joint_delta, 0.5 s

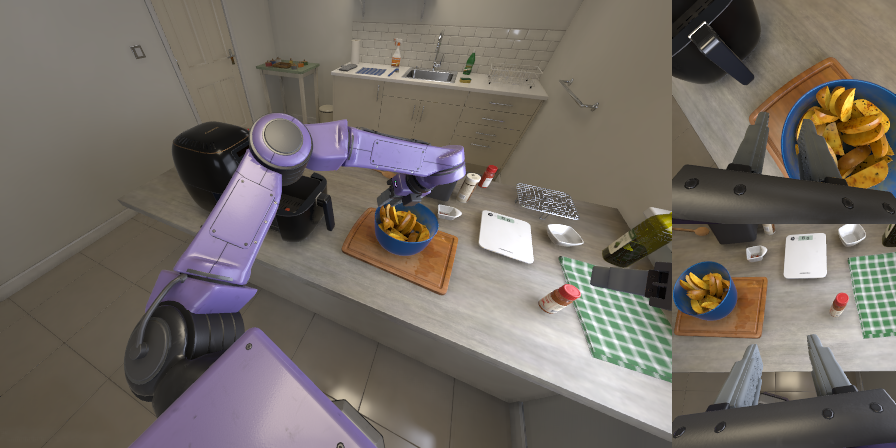R joints 106 63 109 125 58 99 12, 481 -167 370, 60 24 -76, 37 -93 0, 50. L joints 120 21 52 76 58 114 58, 603 246 217, 10 55 -83, 79 -55 -27, 34. Torso joints 827. Base. Head 38 46. Camera 113 50 644, 54 43 -72, 62 -78 0

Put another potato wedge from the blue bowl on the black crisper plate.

L406427532312543546600500 B500500500 E500500
